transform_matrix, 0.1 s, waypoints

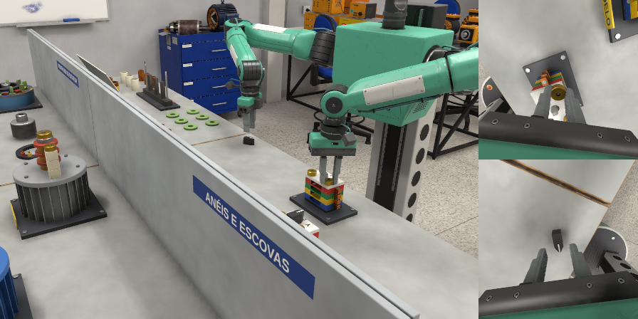R 381 -335 68, 0 0 -100, -93 -37 0, 38. L 574 173 108, 1 0 -100, 76 -65 1, 22. Base. Camera 1447 793 622, -61 -68 -40, -74 67 1
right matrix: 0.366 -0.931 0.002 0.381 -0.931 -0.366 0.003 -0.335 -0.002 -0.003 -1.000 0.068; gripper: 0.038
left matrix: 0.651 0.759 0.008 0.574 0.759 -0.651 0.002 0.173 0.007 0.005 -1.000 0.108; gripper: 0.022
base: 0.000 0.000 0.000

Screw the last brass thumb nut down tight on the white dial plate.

right matrix: 0.372 -0.928 0.001 0.381 -0.928 -0.372 0.004 -0.336 -0.003 -0.002 -1.000 0.067
left matrix: 0.943 0.332 0.010 0.573 0.332 -0.943 0.006 0.174 0.012 -0.002 -1.000 0.108; gripper: 0.000
